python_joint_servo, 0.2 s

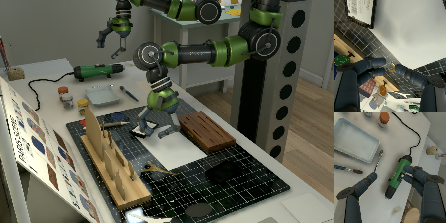R joints 26 -12 120 22 -110 33, 423 -344 157, 48 -22 -85, 42 -79 44, 57, tips 0 -38 145, 12 36 146, -12 36 146. L joints -11 2 92 -28 -113 -33, 476 206 65, 27 6 -96, -71 68 -16, 16, tips 0 17 130, 12 -16 131, -12 -16 131. Torso joints 702. Base. Camera 861 1024 634, -41 -78 -47, -89 46 0
right.servo_j([0.461, -0.216, 2.098, 0.385, -1.923, 0.568])
right.gripper.move(0.057)
right.move_thumb(0.000, -0.038, 0.145)
right.move_index(0.012, 0.036, 0.146)
right.move_middle(-0.012, 0.036, 0.146)
left.servo_j([-0.196, 0.026, 1.599, -0.481, -1.965, -0.574])
left.gripper.move(0.016)
left.move_thumb(0.000, 0.017, 0.130)
left.move_index(0.012, -0.016, 0.131)
left.move_middle(-0.012, -0.016, 0.131)
torso.move(0.702)
base.move(0.000, 0.000, 0.000)

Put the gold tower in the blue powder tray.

right.move_index(0.012, 0.037, 0.146)
right.move_middle(-0.012, 0.037, 0.146)
left.servo_j([-0.204, 0.085, 1.508, -0.652, -1.959, -0.865])
